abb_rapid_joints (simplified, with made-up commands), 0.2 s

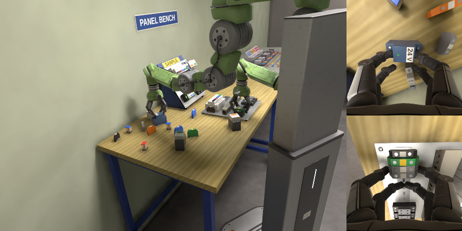R joints -16 -41 66 80 132 132 117, 368 -112 41, 0 0 -100, 86 51 0, 55, tips 19 -37 145, 18 33 145, -18 7 139, -18 -8 140. L joints 15 19 44 36 42 -121 -66, 594 332 66, 0 0 -100, 6 100 0, 41, tips 18 27 147, 18 -30 147, -18 -26 146, -18 26 147. Torso joints 808. Base. Camera -576 737 614, 83 -36 -42, -44 -89 -10
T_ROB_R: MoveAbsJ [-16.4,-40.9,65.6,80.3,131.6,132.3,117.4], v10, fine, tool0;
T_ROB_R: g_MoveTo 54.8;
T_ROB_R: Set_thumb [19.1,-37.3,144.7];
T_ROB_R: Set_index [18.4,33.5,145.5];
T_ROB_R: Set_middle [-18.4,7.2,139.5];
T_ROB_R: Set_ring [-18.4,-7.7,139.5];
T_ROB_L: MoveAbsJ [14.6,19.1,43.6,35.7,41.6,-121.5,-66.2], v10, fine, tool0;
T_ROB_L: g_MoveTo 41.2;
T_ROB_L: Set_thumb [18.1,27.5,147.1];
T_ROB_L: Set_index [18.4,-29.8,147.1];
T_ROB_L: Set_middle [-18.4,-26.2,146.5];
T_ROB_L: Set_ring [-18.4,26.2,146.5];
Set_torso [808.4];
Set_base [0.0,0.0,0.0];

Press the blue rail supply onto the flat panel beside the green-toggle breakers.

T_ROB_R: MoveAbsJ [-16.6,-41.0,66.1,80.1,131.0,132.8,116.9], v20, fine, tool0;
T_ROB_R: g_MoveTo 70.2;
T_ROB_R: Set_thumb [19.1,-46.3,145.7];
T_ROB_R: Set_index [18.4,43.5,145.5];
T_ROB_R: Set_middle [-18.4,29.2,144.5];
T_ROB_R: Set_ring [-18.4,-29.7,144.5];
T_ROB_L: MoveAbsJ [14.6,19.0,43.5,35.7,41.4,-121.2,-66.3], v20, fine, tool0;
T_ROB_L: g_MoveTo 25.6;
T_ROB_L: Set_thumb [18.1,19.5,145.1];
T_ROB_L: Set_index [18.4,-17.8,144.1];
T_ROB_L: Set_middle [-18.4,-16.2,144.5];
T_ROB_L: Set_ring [-18.4,16.2,144.5];
Set_base [-0.2,0.0,0.0];
